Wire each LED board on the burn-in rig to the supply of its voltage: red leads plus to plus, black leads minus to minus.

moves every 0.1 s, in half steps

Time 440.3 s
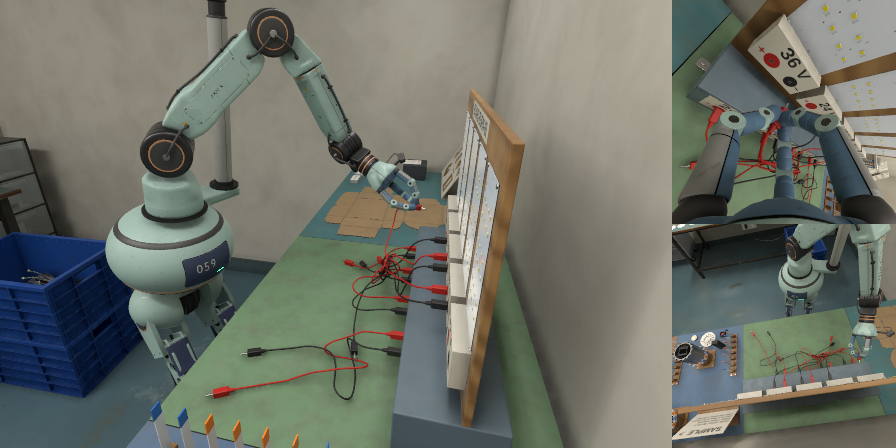C523 R551593490576550458479458412002t500488646i501501641m488507646e459489497

R557524513500462496500t499522485i492495494m523477477
R542516501500464496500t499522486i492496495
R521508495499478497500
Rt499524484m525476475
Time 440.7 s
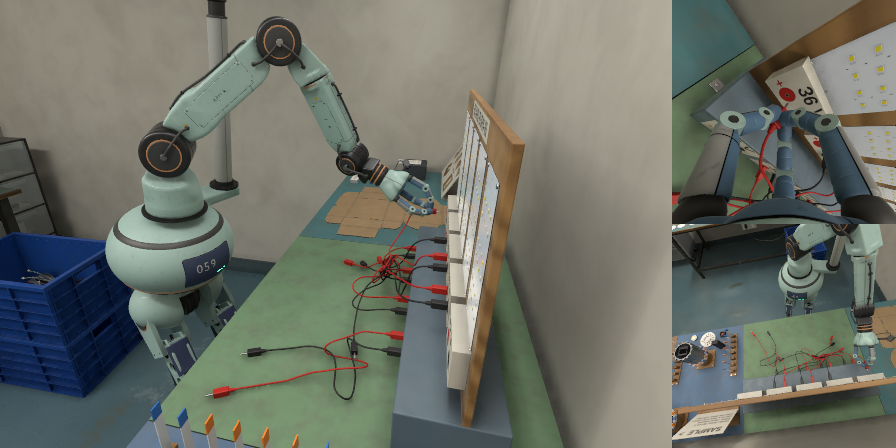C523 R560596493585548476499457410002t500488646i501501641m488507645e463493492

Rt499525484
R500500500503498499500t499524485m524476476
Rt499523485
R501500498500500500500
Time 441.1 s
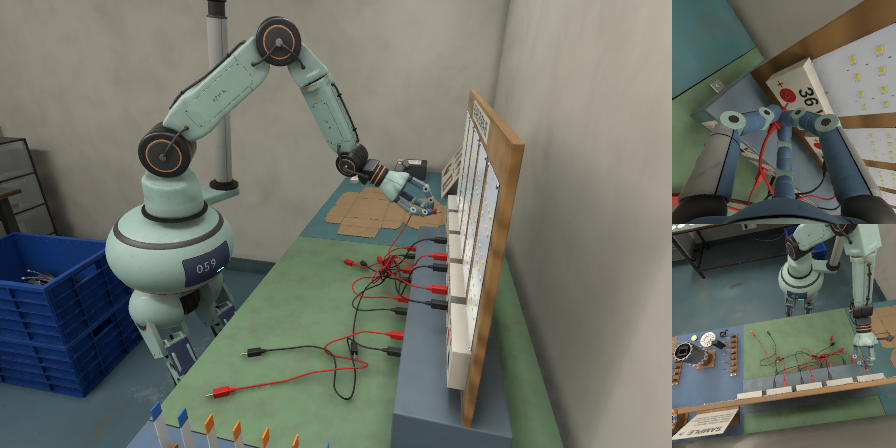C523 R560596493585547478500458409002t500488646i501501641m488507645e463493492

hold
Rt499524484i493496495m523475476
Rt499524484i493496496
Rt499524485
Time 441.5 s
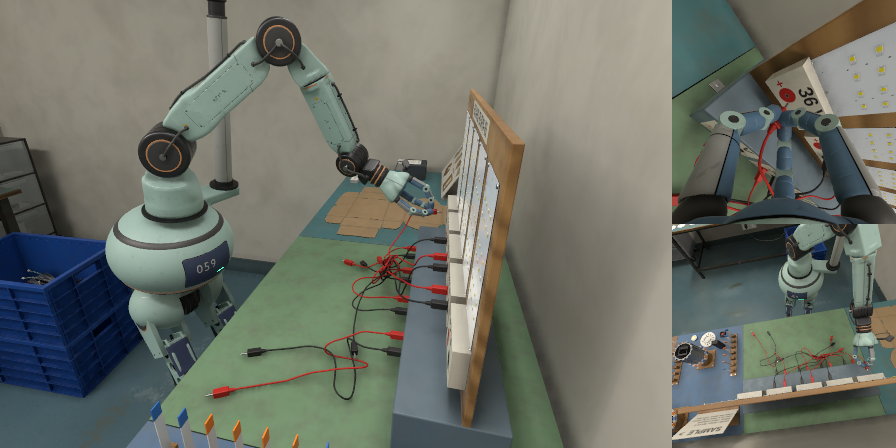C523 R560596493585547477500458409002t500488646i501501641m488507645e463493492

Rt499523485
R503502503501500503500t499523485
R508504507500498504500t499523485i494497497
R511502506t499523485
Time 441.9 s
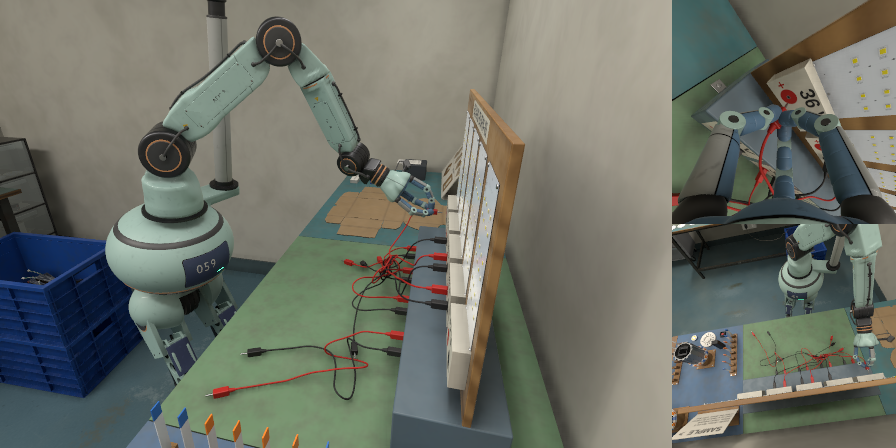C523 R561597493584549478501458409002t500488646i501501641m488507645e463493492

R513500500t499525483m525474474
R514500497t498525483i494497496
R515500495t498524484
R519500494t498524484m524474474
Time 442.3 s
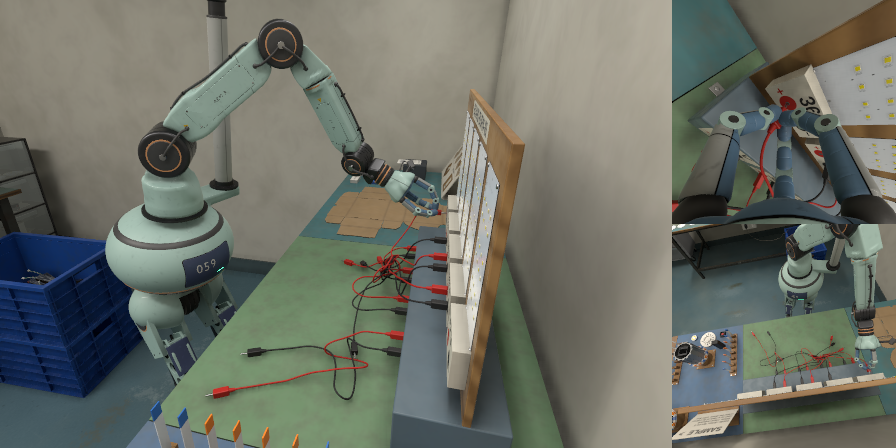C523 R564597493584549478501458409002t500488646i501501641m488507645e464494492

R522502493t498524484i495497497
R524504492t498524484
R526502493t498524484i495498498
R524502494t498525484
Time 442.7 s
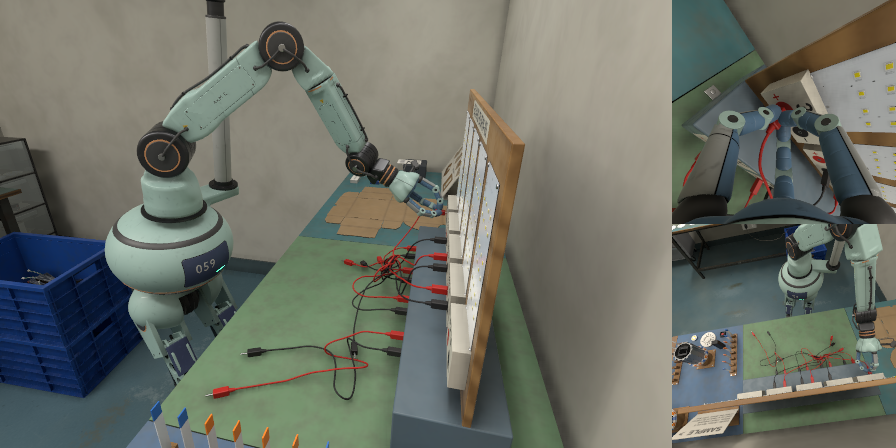C523 R567597492584549478501458409002t500488646i501501641m488506645e465496491

R515504495t500523486i483490485m528485479
R505502498
R498502499
R498502499m526483479
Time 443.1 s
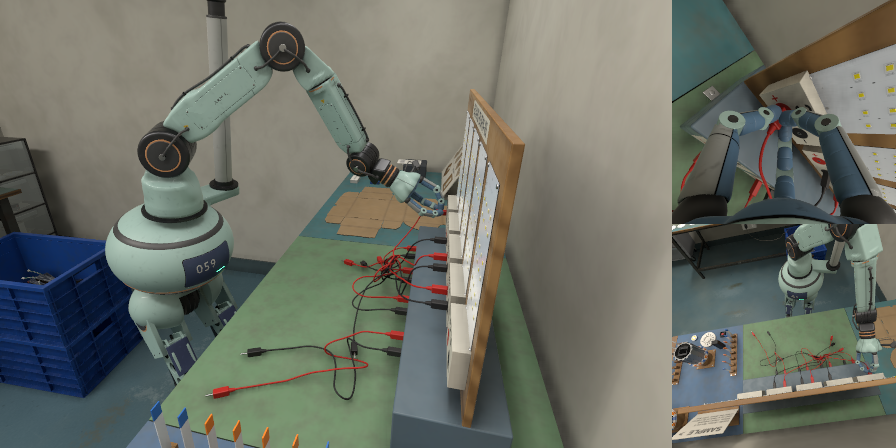C523 R567597492584549478501458409002t500488645i501501641m489508645e465495491

hold
hold
Rt500521488i485491487m523483482
Rt500518490i488493490m521484485
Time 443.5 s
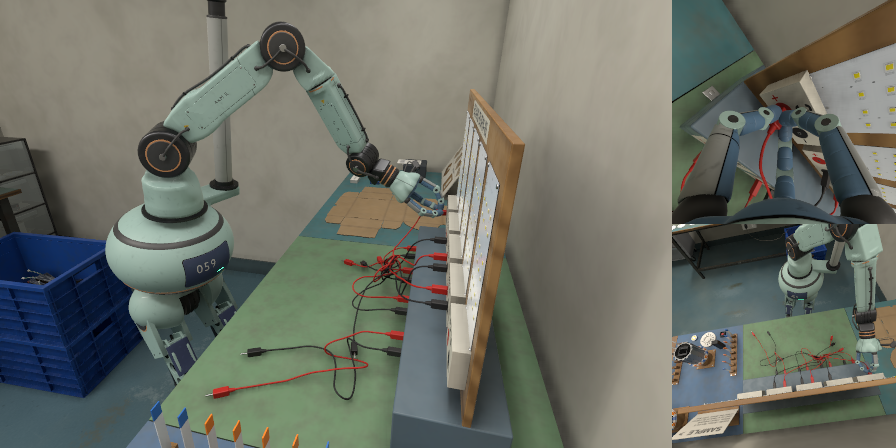C523 R567597492584549478501458409002t500488645i501501641m489508645e465495491

Rt500510495i493496495m511492493
R503502499t500500499i499500500m501500500
Rt500498500i502501500m499501500
R503500499t500496500i504502501m497502500
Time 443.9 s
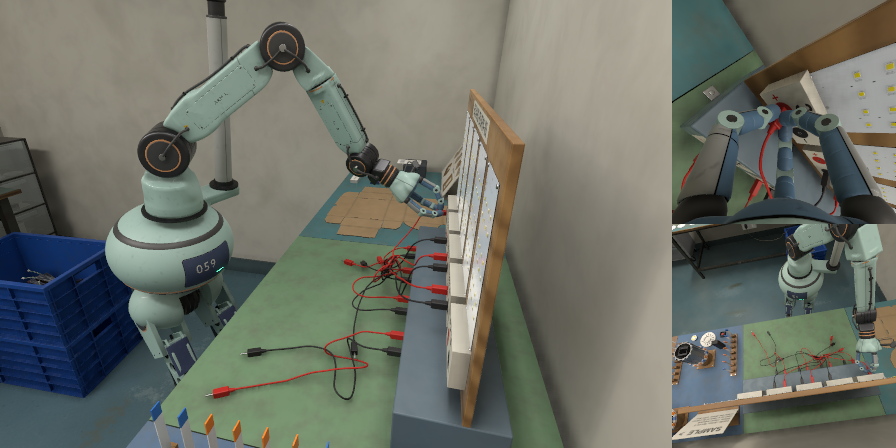C523 R567597492584549478501458409005t500486646i502501641m488509646e465496491

R495490496501506503500t500492500i512507502m493503500
R481472493501518503500t500491500i515508504m490504500
R464464478501526503500t500492500i513507504m495501501
R449466453500528504500t500497501i509505504m498500501
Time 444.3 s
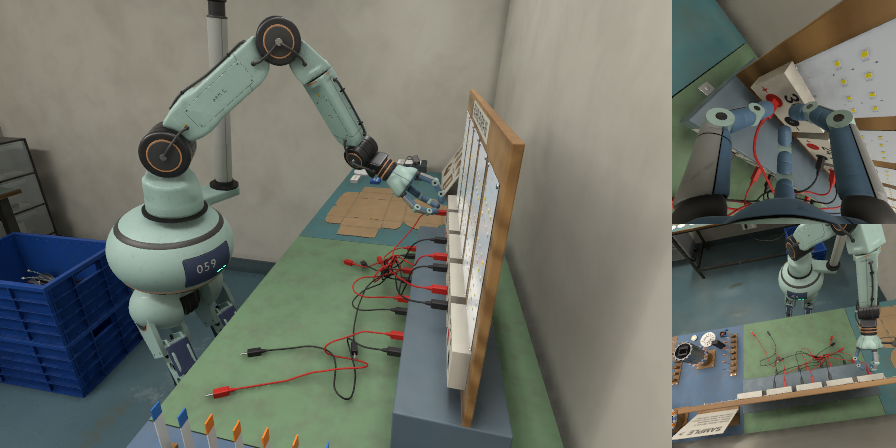C523 R564594491581550471494458409024t500478646i513507643m481512646e462491492

R444476434502530505500t500500501m500499501
R438488426502530505500
R435498429501530503500t500501500i500500501m501499500
R435504429501532503500t500507497i491495496m509495496
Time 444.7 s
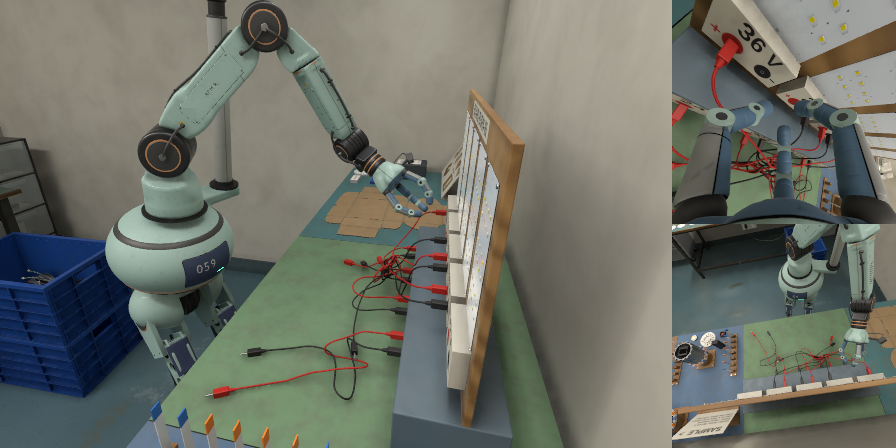C523 R549590474571554454474460412029t500477647i519511647m480511647e456485489

R435510429502532505500t500504500i497499500m503498500
R432516430502530505500t500507497i492495496m508495496
R432520430503530503500t500500501i502501502m498501502
R434524432503530503500t500505498i493496497m506496497
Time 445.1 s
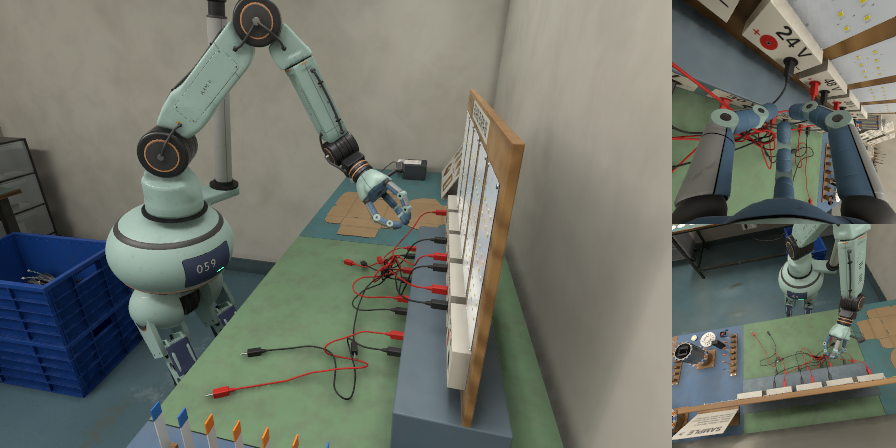C523 R534593458558557441456461419015t500483645i513507644m487507644e454483485

R434530432502532505500t500496502i503502502m496502502
R437534434503530503500t500498501i503502501
R437538436503530503500i505503502m496503502
R440542437503530503500
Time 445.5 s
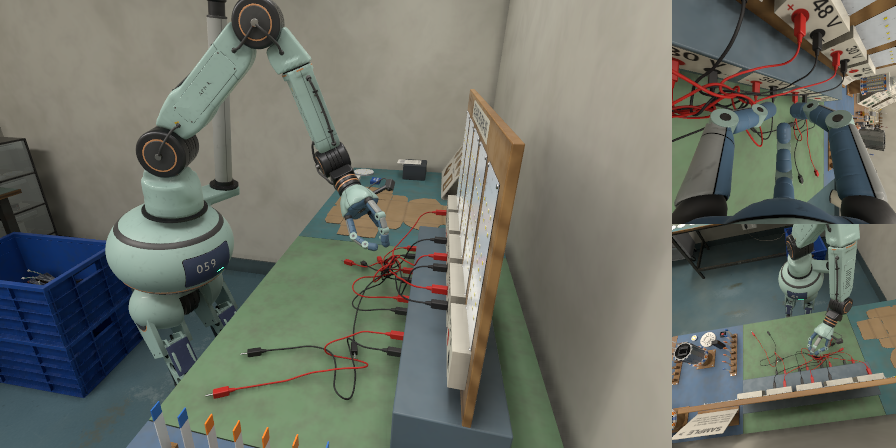C523 R519600443542559431440461430021t500481646i515509646m484509646e455484480

R444548438503530503500
R446554439503530503500
R453558444503530503500
R463564450504528501500
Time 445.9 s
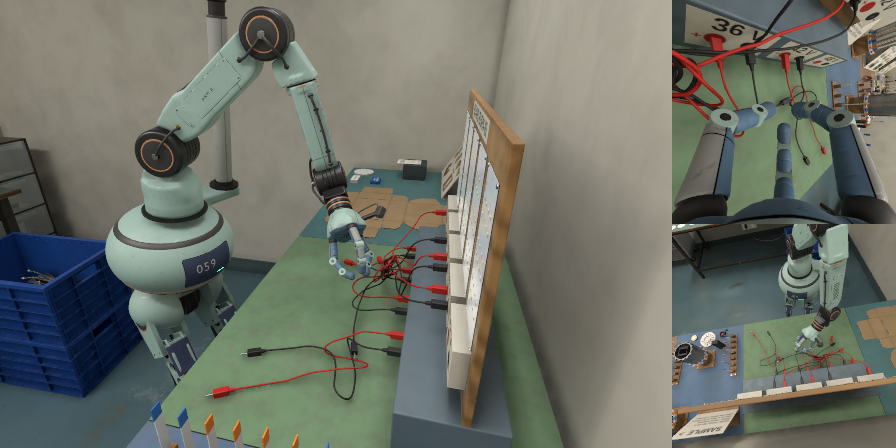C523 R507612429524562425426461445022t500481646i516509646m484510646e461491474

R477560459504528501500
R490550470504530501500
R497532484502522501500
R498514495500510500500
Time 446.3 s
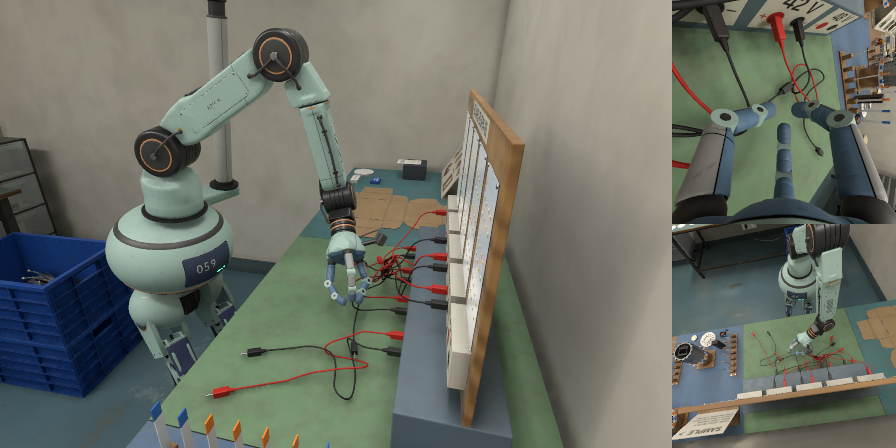C523 R504622423509564424417462458022t500481646i516509646m484510646e468501470

hold
hold
hold
R504516478500502500500
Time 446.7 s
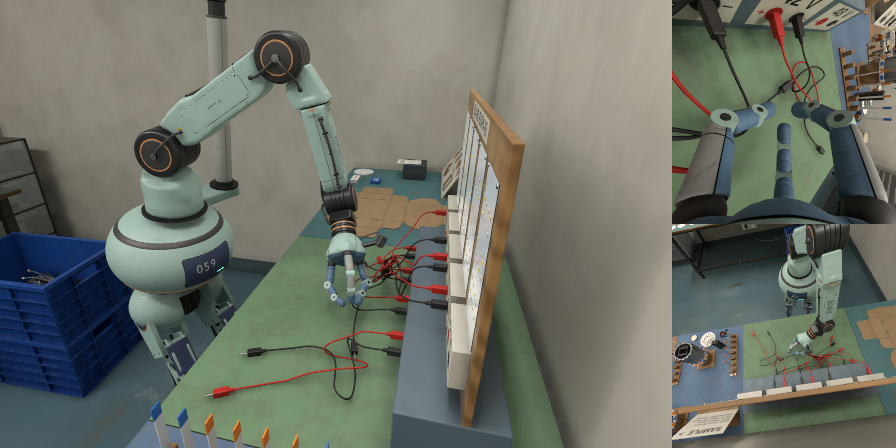C523 R503623423508564423416462460022t500481646i516509646m484510646e468501470

R507532458
R508538452502504501500
R505536453
R503530463
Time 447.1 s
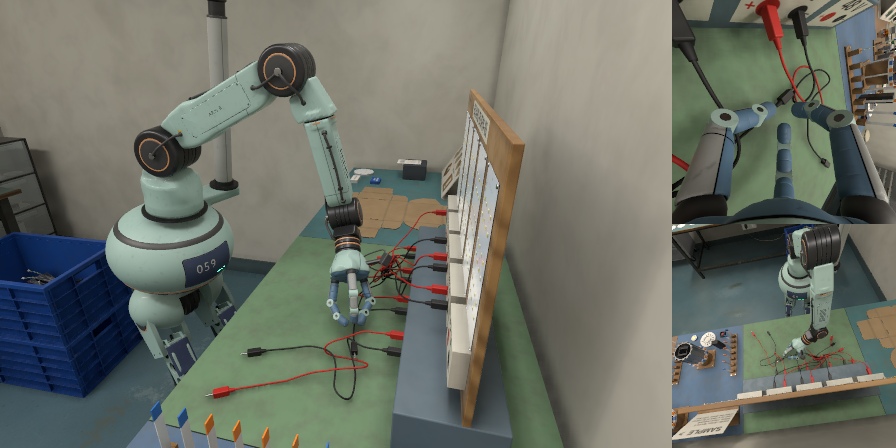C523 R505630413505564424416462462022t500481646i516509646m484510646e471508464

R501524475
R501516479
R502508477
R500502477
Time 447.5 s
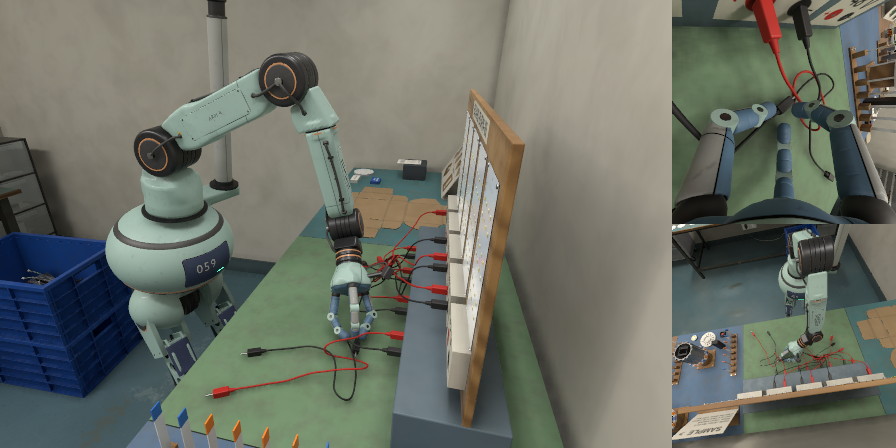C523 R505634407505564424416462462022t500481646i516510646m484510646e472512460

R500502478
R502502484
R500504487t500504500i497498500m503498500
R501506492t500499500
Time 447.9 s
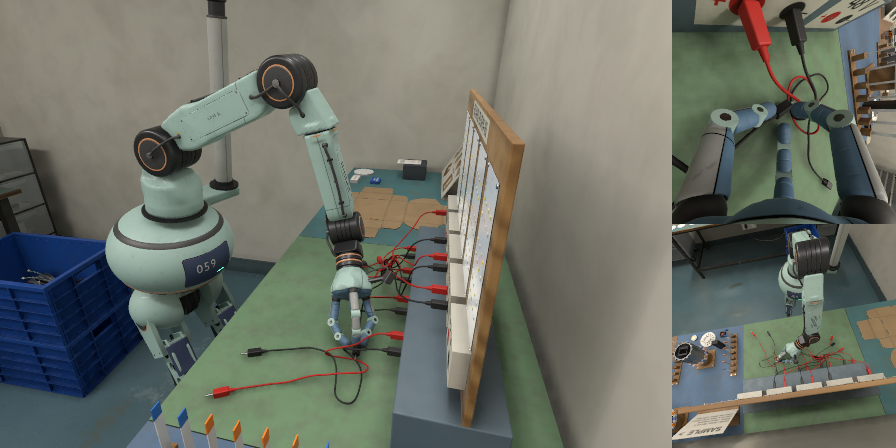C523 R505635404506564424416462462021t500482646i516509646m484509646e471513458

Ri497498500
R500504500i496498500m503498500
R499504502m503498500
R500504500i496498500m503498500
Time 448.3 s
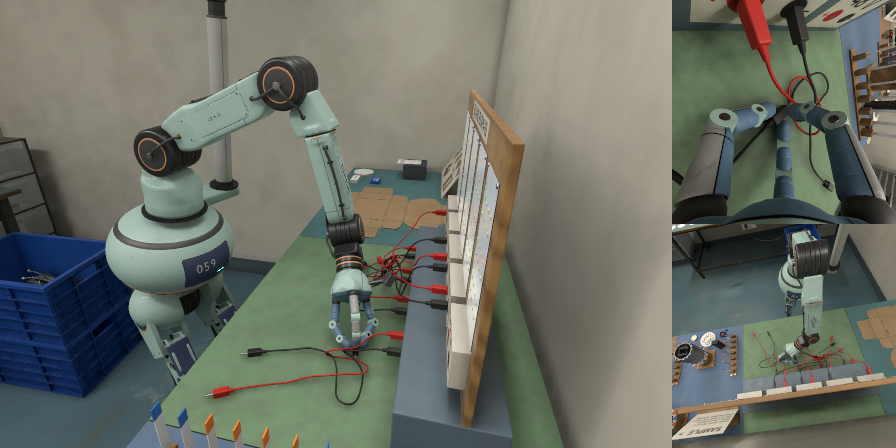C523 R505636403506564424416462462015t500481646i511506646m488507646e472514457

Rm504498500
Rt500503499i496498498m504498498
Rt500507498i491496495m509495495
R499496502t500511496i488494492m512492492
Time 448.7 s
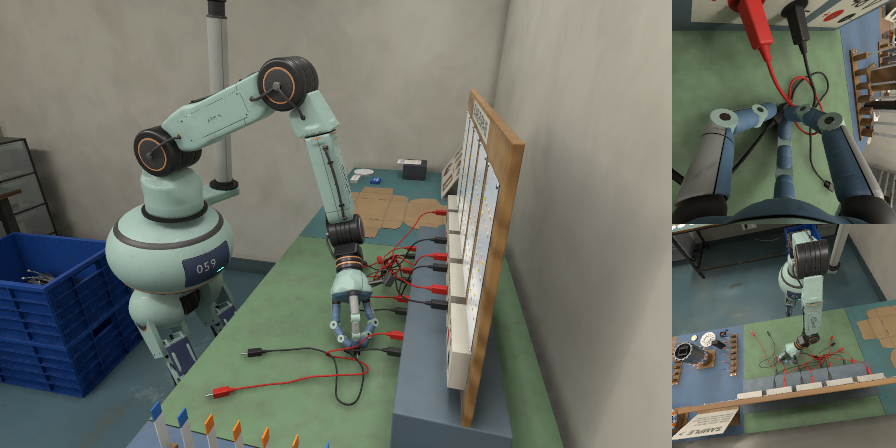C523 R505636403506564424416462462010t500482646i508504645m491506646e472514457

R499486504t500508497i493496495m509493494
R499476508t500505498i497498498m507494496
R499472508t500505498
R500482504
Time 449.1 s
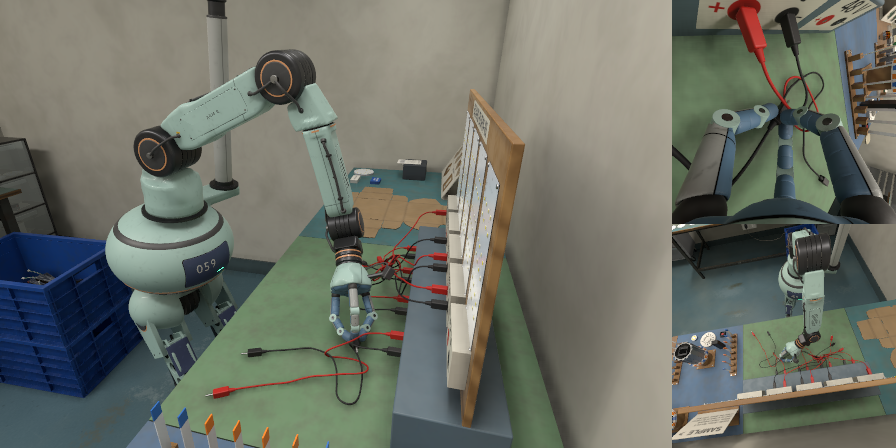C523 R505631405506564424416462462005t500483645i503502642m492507646e470510459

hold
R500500500
hold
hold
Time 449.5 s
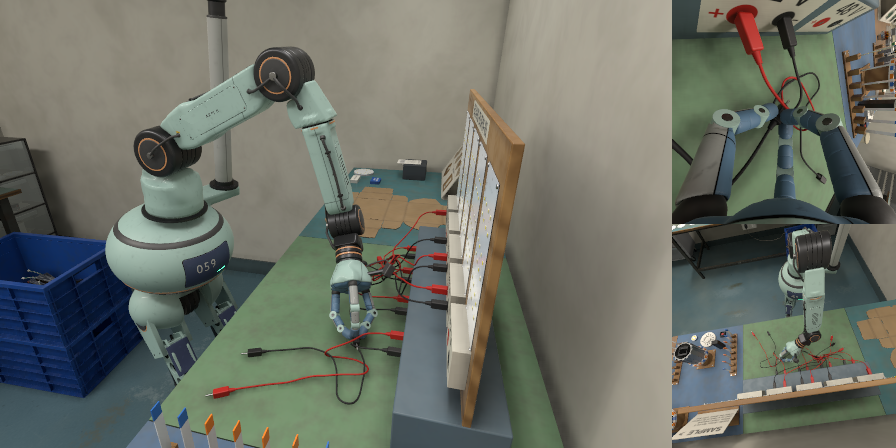C523 R505631405506564424416462462005t500483645i503502642m492507646e470509459

R500490522496488499500t500507497i495497498m509493494
R502478546494476500500t500513494i489493493m515489489
R505454560492472499500t500516492i486492490m518487486
R510436564493470497500t500516492i486492489m519486486
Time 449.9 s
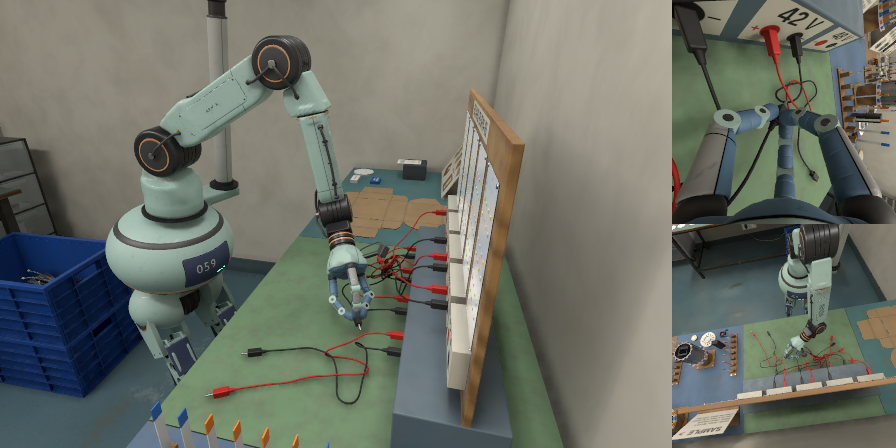C523 R506623415520560423423461450003t500485645i502501642m493507645e468504464

R517426562494470498500t500517491i486491488m520485484
R522424560494470498500t500519490i483490486m522484482
R529426560493472497500t500521488i481488483m525482479
R534428562493472497500t500522487i480488482m526482477
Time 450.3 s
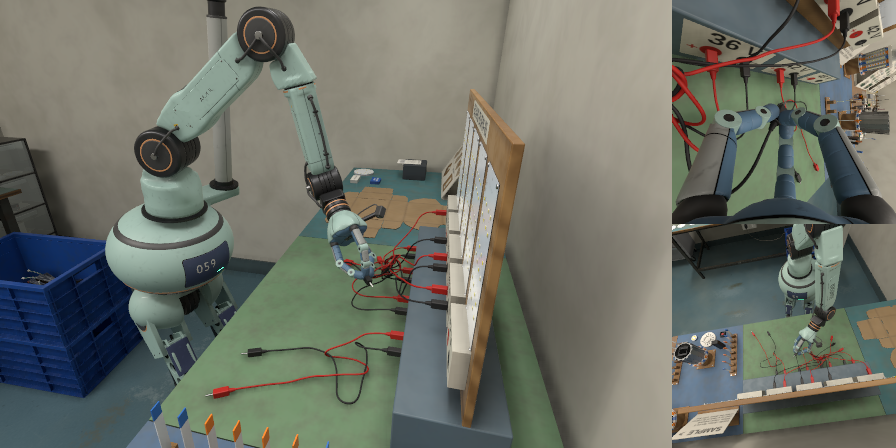C523 R512606429538556426435459436000t500489644i499497640m498507643e460490472

R538434563495470496500
R542438565495470496500t500516491i484493487m519484483
R549444568493470495500t500518489i482492484m521482480
R543458557495476496500t500498503i509508507m493497504
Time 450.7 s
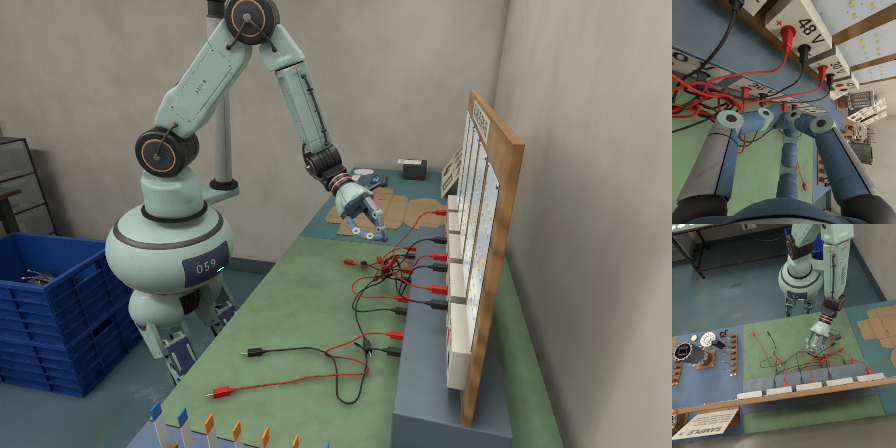C523 R521595442553552434448458425000t500489644i497498639m502509642e452482478

R522482527499488497500t500499503
Rt500499503
Rt500501500i512506508m497494500
Rt500504500i508505505m499496499
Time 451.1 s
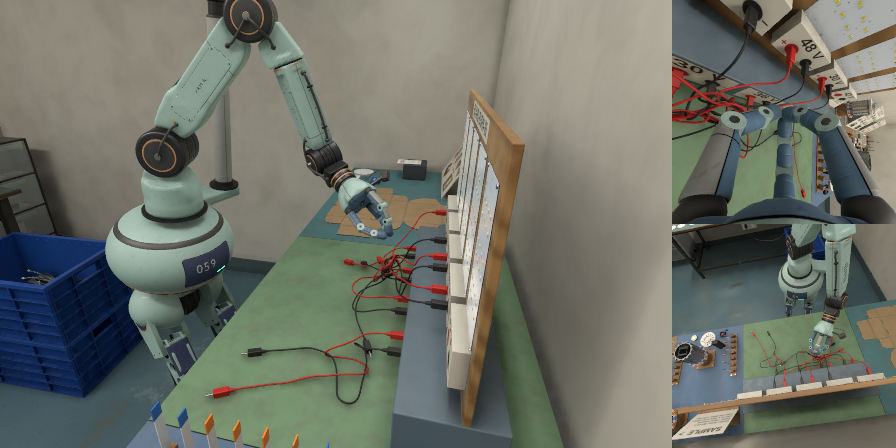C523 R524592445557551436452458423003t500488647i506503646m492505647e451481479

Rt500500499i505503501m498500499
R494506493502504501500t500493500i510506501m492505500
R486516482503510503500t500492500
R474530467503516503500
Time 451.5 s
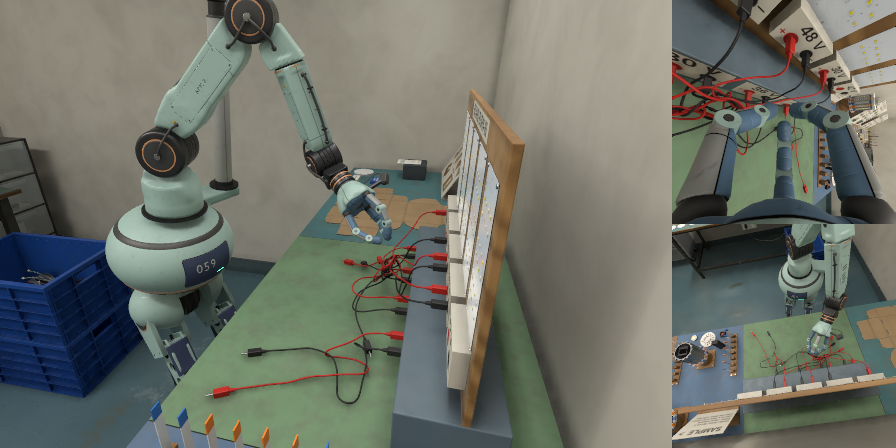C523 R522594444555553435449459424016t500483646i514508647m487508647e452482479

R466546455505520504500
R462554447507522505500
R459556444507522505500
R461560445505522504500
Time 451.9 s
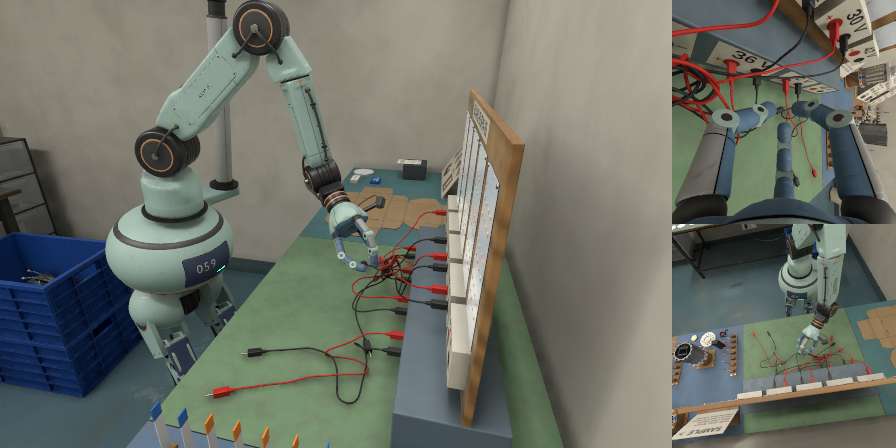C523 R514605432542557430439460431022t500481647i517509647m484510647e457487474

R467564447505522504500
R475566452507522505500
R485566456507522503500
R492556465506518502500
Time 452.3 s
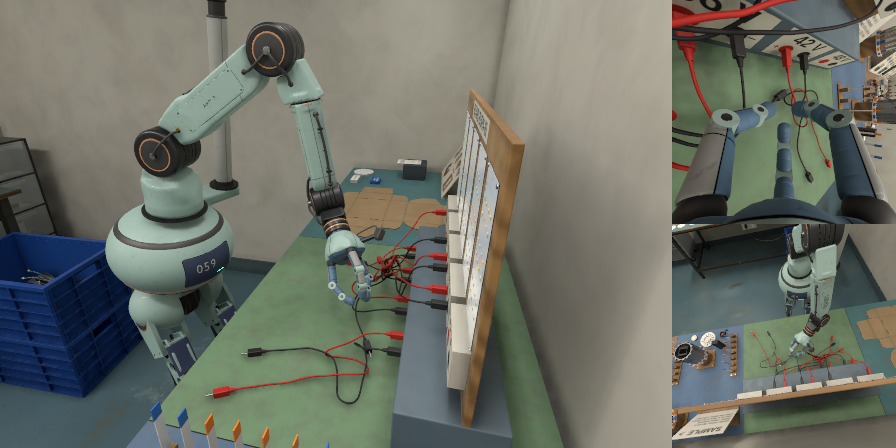C523 R508621420527562426429462442022t500481647i517509647m484510647e465498468

R497540475504512501500
R499524487
hold
hold
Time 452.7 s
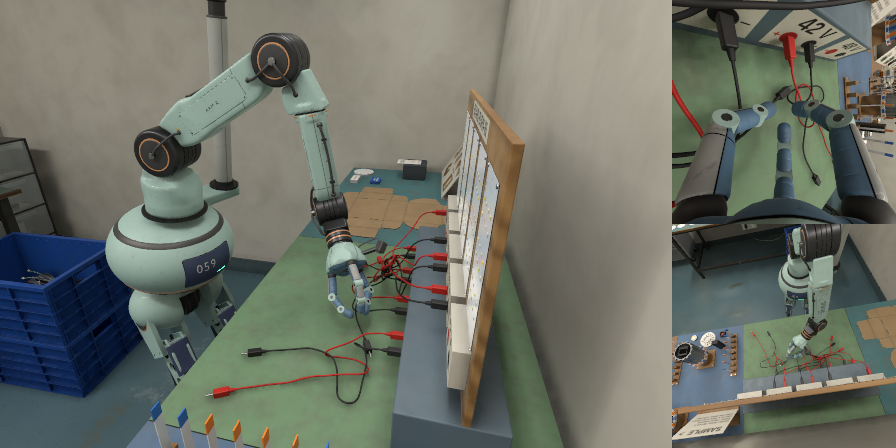C523 R507626418524563426427462444022t500481647i517509647m484510647e468502465

hold
hold
R507526477499498502500
R512550456499496502500
R512546457
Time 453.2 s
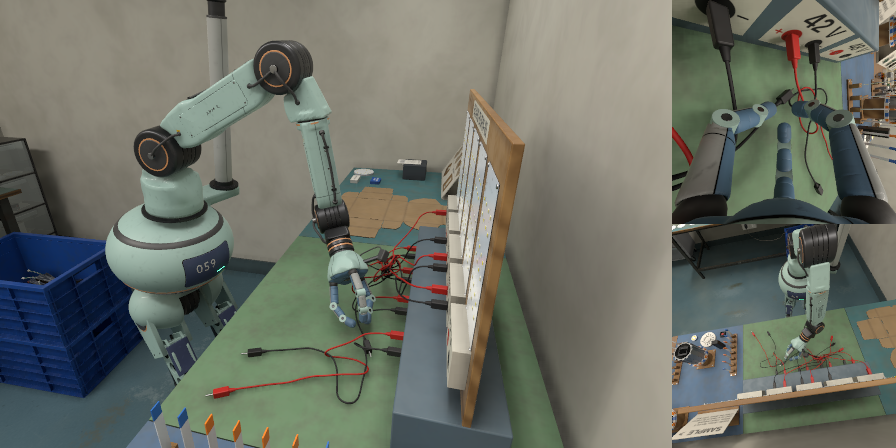C523 R509631413525563426428461443022t500481647i517509647m484510647e470507461

R509530471
R506514479
R506506479
R507502477
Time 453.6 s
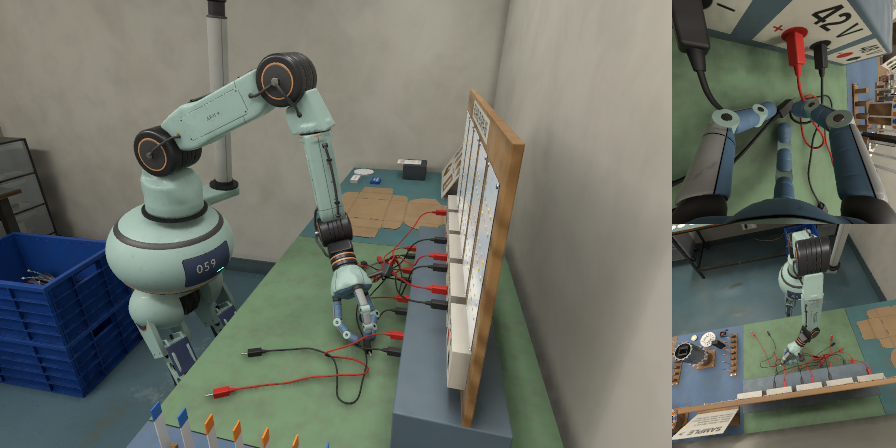C523 R511635407525563426428461443022t500481647i516510647m484510647e471512458

R508502479
R506504483
R504506489t500505500i495497500m505497500
R503506493
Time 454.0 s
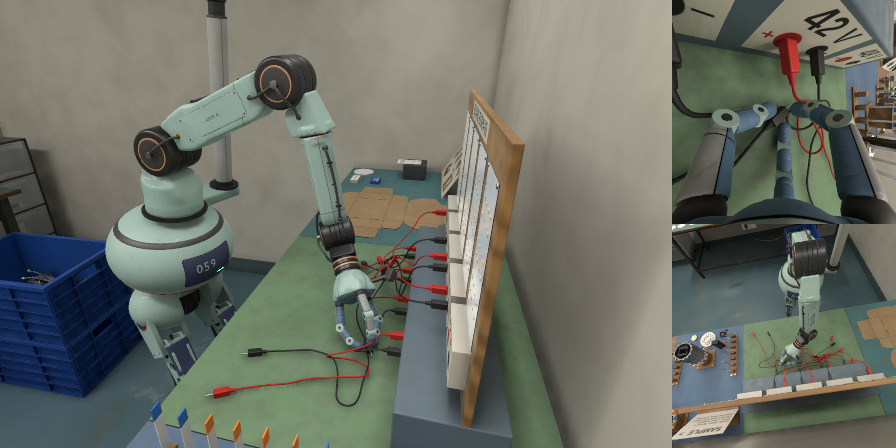C523 R512636404525563426428461442021t500482647i516509647m484510647e471513456

R500506496t500505500m505497500
R499506497t500501500i498499500m502499499
R499508497t500504498i494497497m507495496
Rt500508496i489494494m512491493
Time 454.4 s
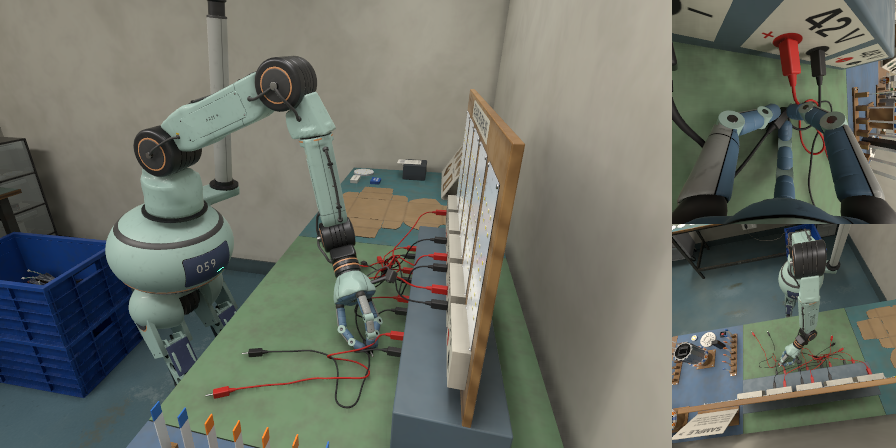C523 R512636404525562426428462443011t500487646i510506646m488509647e471514455

Rt500511495i487493492m515489491
R498506499
R498504499i492495495
R497498501
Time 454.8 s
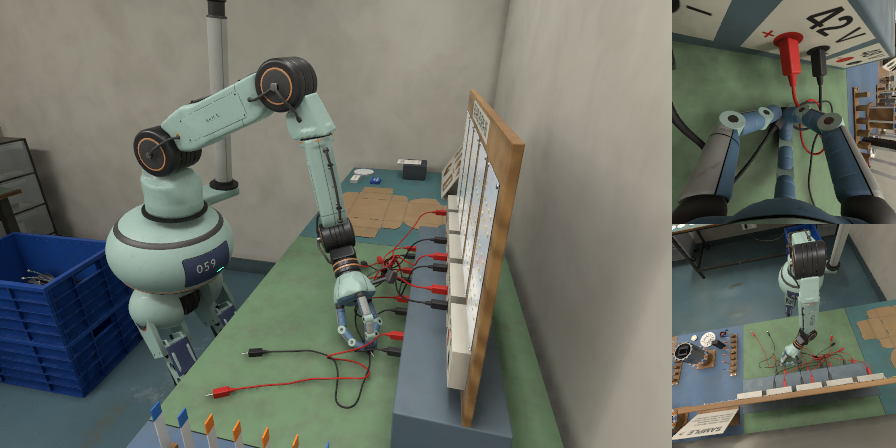C523 R512636404525562426428461443006t500488646i506503644m489509647e471514455

R497490503
R497478507
R499472508t500506497i497498498m510491494
R498482506
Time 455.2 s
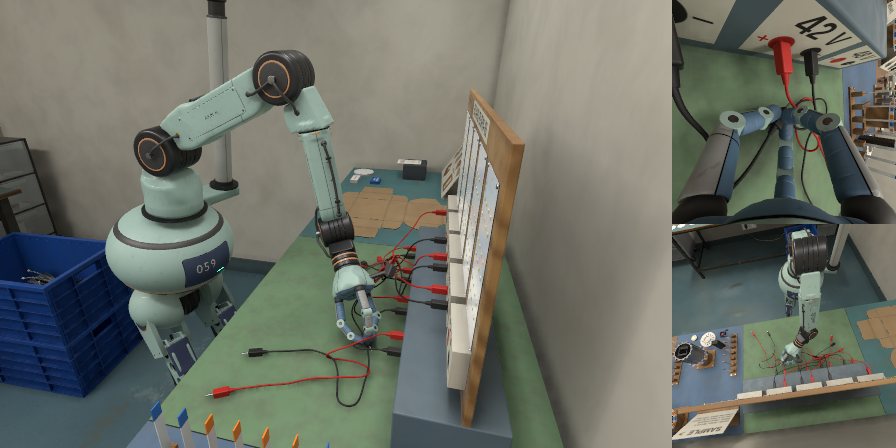C523 R512633405525563426428461442005t500488646i504502643m489509647e470510456

R499494502
Rt500507497
hold
R499498504500498500500t500509496i495498497m512490493
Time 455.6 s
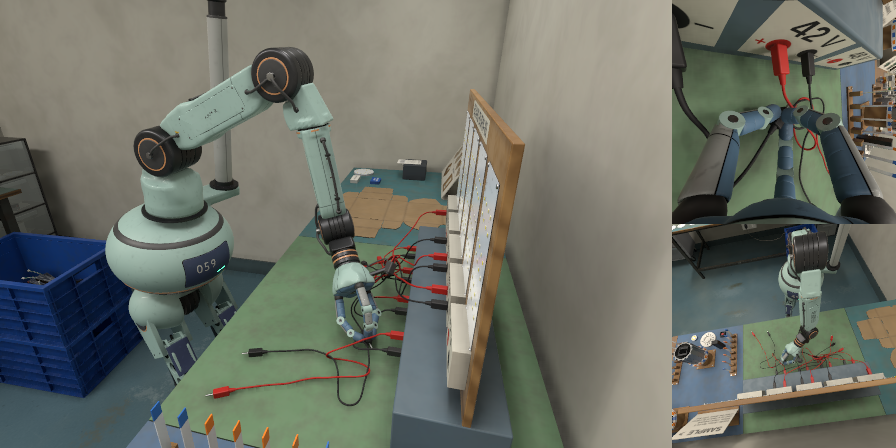C523 R511632405525563426428461443005t500487646i504502643m489509647e469509457

R492492521498490499500t500513493i490495493m517487488
R487480540496482499500t500514493m518487488
R489460558494478498500t500513493i490494493
R492442566494476498500
